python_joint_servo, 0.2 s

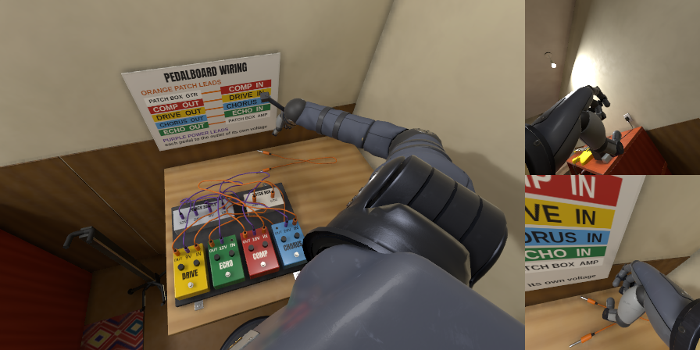R joints 7 64 -16 87 29 -54 91, 533 -577 167, 34 15 -93, 41 -91 0, 13, tips 17 27 107, 17 67 108, 6 44 74, -10 40 66, -21 39 59. L joints -1 65 -13 139 153 49 -97, 521 285 438, 86 0 -50, -50 0 -86, 33, tips 15 -13 110, 15 -80 110, 7 -43 74, -10 -40 66, -21 -39 60. Torso joints 865. Base. Head -46 52. Camera 102 -54 749, 43 -44 -79, -72 -69 0
right.servo_j([0.117, 1.116, -0.273, 1.512, 0.512, -0.934, 1.594])
right.gripper.move(0.013)
right.move_thumb(0.017, 0.027, 0.107)
right.move_index(0.017, 0.067, 0.108)
right.move_middle(0.006, 0.044, 0.074)
right.move_ring(-0.010, 0.040, 0.066)
right.move_little(-0.021, 0.039, 0.059)
left.servo_j([-0.016, 1.135, -0.230, 2.429, 2.667, 0.855, -1.699])
left.gripper.move(0.033)
left.move_thumb(0.015, -0.013, 0.110)
left.move_index(0.015, -0.080, 0.110)
left.move_middle(0.007, -0.043, 0.074)
left.move_ring(-0.010, -0.040, 0.066)
left.move_little(-0.021, -0.039, 0.060)
torso.move(0.865)
base.move(0.000, 0.000, 0.000)
head.move(-0.804, 0.906)

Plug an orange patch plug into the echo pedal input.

right.servo_j([0.162, 0.983, -0.276, 1.398, 0.353, -0.943, 1.712])
right.move_thumb(0.017, 0.027, 0.106)
right.move_ring(-0.010, 0.040, 0.067)
left.gripper.move(0.034)
left.move_index(0.015, -0.081, 0.110)
base.move(0.000, 0.000, 0.001)
